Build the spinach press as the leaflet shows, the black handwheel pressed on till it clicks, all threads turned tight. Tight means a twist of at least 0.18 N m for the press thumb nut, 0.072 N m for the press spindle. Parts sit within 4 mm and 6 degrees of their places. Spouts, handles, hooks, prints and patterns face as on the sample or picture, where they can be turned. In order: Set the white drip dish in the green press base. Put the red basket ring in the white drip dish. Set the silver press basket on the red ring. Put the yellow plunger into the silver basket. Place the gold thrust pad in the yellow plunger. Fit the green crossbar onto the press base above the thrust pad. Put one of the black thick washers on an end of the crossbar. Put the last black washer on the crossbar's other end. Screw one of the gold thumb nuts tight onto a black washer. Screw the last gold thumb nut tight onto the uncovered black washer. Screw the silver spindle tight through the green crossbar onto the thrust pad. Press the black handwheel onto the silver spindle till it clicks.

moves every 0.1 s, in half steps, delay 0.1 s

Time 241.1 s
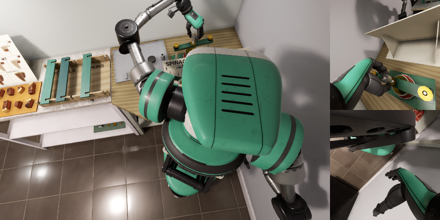C566 R590751278524544413498589545096t515488623i521606624m504606625r487607622l472604602e603691231 L527683441501600501429500570022t515472624i523435625m506435625r490457556l478458551e460632400

L500500500500584502500t499489497
L502500500500562502500t499490497i500504499m500505498e567494511
L502500500501542504500t499493498i500503499m500504498
L500498500501522504500t500498500i500501500m500501500
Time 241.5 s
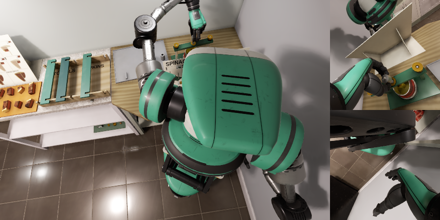C566 R590751278524544413498589545096t515488623i521606624m504606625r487607622l472604602e602691231 L527683441501600500475500597021t515472624i524435625m507435625r490457556l478458551e474632402

L500498498500506502500t500501500i499499500m500499500
L500498500500488502500t500501500i499498500
L500500500500468502500t500501500i500498500m500498500
L500500500500444502500t500502500i500497500m500497500e448494491
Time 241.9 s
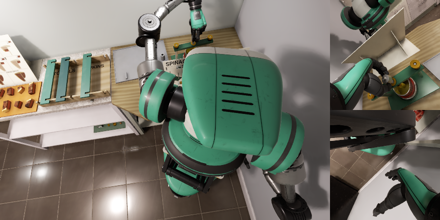C566 R590751278524544413498589545096t515488623i521606624m504606625r487607622l472604602e602691231 L527683441500600500475500597025t515474624i523433625m507434626r490457556l478458551e473632402

L498500498500424500500t500505500i500494500m500493500r500501501l500501501
L498500498500408500500t500507500m500493500r500501502l500502504
Re500498500 L498498500502396500500t500505500i500496500r500502506l500501503e394494464
L498498500502390500500r500501504l501502503
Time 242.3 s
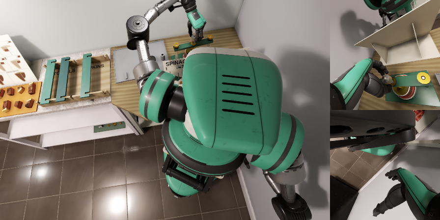C566 R590751278524544413498589545096t515488623i521606624m504606625r487607622l472604602e603691231 L527683441499600500426499567037t515479624i523428625m507427626r490458558l478460554e455631398

L498498498500388498500i500499500r500503504l501501505e406490451
L500500498500394498500r500502503
L502500498502400500500r500501503
L502498498502408500500
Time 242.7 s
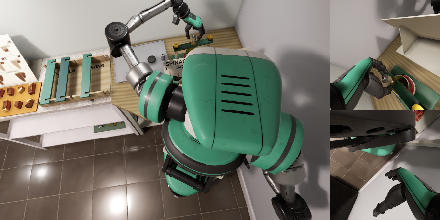C566 R590751278524544413498589545096t515488623i521606624m504606625r487607622l472604602e602691231 L527683441500600500400500496039t515481624i523427625m507426626r490461563l479461559e438629388

L502498500502414498500r500499501l500500501
L500498500500420498500r500499501
L500500500500420500500r500499501
L500500500500418500500r500500501
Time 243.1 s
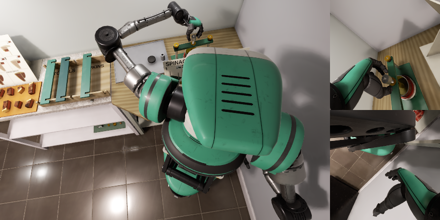C566 R590751278524544413498589545096t515488623i521606624m504606625r487607622l472604602e603691231 L527683440500600500420500440039t515481624i523427625m507426626r490460565l479461560e434628385

L502500500502414500500r500500501
L502498500502408500500
L502498502500400500500
L500500502500394500500e579460537
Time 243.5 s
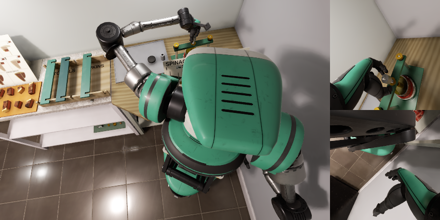C566 R590751278524544413498589545096t515488623i521606624m504606625r487607622l472604602e603691231 L527683440501600500471500404039t515481624i523427625m507426626r490460566l479461560e441623389

L500500502500390500500
L500500500500388500500e603466535
L500500500498388500500t500497500i500502500m500503500
L500500500498388502500t500496499i500501500m500503499
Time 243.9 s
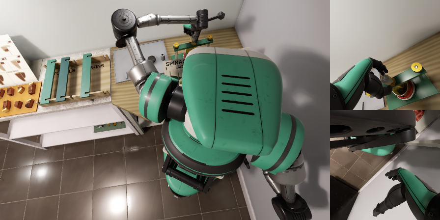C566 R590751278524544413498589545096t515488623i521606624m504606625r487607622l472604602e602691231 L527683440501600501548500412039t515481624i523427625m507426626r490460566l479461560e461617395

L502502498496390503500t500492499i500503500m499505499r500499498l500499498e595500520
L502500498498402500500t500499500i500499500m500501500r499500500l501500500
L502500498498416500500t500497500i500502500m500502500r500500499l500500499e560506508
L500500498498438500500t500501500r500500501l500500501
